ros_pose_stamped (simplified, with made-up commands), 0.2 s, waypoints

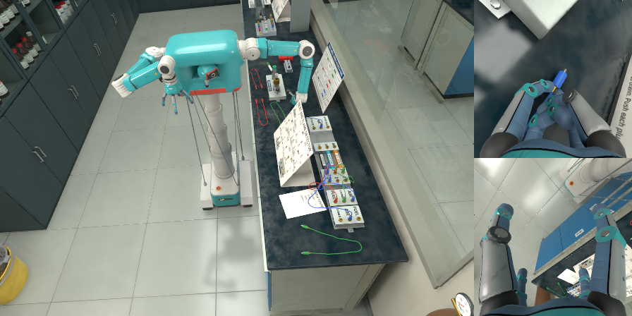R 401 -120 1290, 0 0 -100, 0 100 0, 126, tips 0 -73 123, 72 0 123, 0 72 123, -72 0 123. L -67 571 862, -70 -2 -71, -71 -1 70, 0, tips 0 -17 96, 7 0 123, 0 17 68, -9 0 124. Base. Camera 1650 225 2226, -67 -4 -74, 3 100 -8
right_pose: {position: {x: 0.4007, y: -0.1201, z: 1.2898}, orientation: {x: 0.000, y: -1.000, z: 0.000, w: 0.001}}
right_gripper: {position: 0.1261}
right_thumb: {thumb_x: 0.0000, thumb_y: -0.0726, thumb_z: 0.1232}
right_index: {index_x: 0.0724, index_y: 0.0000, index_z: 0.1233}
right_middle: {middle_x: 0.0000, middle_y: 0.0724, middle_z: 0.1233}
right_ring: {ring_x: -0.0724, ring_y: 0.0000, ring_z: 0.1233}
left_pose: {position: {x: -0.0672, y: 0.5712, z: 0.8620}, orientation: {x: 0.661, y: -0.648, z: -0.265, w: 0.272}}
left_gripper: {position: 0.0000}
left_thumb: {thumb_x: 0.0000, thumb_y: -0.0173, thumb_z: 0.0959}
left_index: {index_x: 0.0069, index_y: 0.0000, index_z: 0.1233}
left_middle: {middle_x: 0.0000, middle_y: 0.0166, middle_z: 0.0681}
left_ring: {ring_x: -0.0090, ring_y: 0.0000, ring_z: 0.1235}
base: {forward: 0.0000, left: 0.0000, turn_left: 0.000}

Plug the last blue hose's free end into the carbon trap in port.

right_thumb: {thumb_x: 0.0000, thumb_y: -0.0725, thumb_z: 0.1232}
left_pose: {position: {x: -0.0674, y: 0.5714, z: 0.8620}, orientation: {x: 0.661, y: -0.648, z: -0.265, w: 0.272}}
left_thumb: {thumb_x: 0.0000, thumb_y: -0.0233, thumb_z: 0.0852}
left_index: {index_x: -0.0056, index_y: 0.0000, index_z: 0.1157}
left_middle: {middle_x: 0.0000, middle_y: 0.0175, middle_z: 0.0788}
left_ring: {ring_x: -0.0004, ring_y: 0.0000, ring_z: 0.1186}
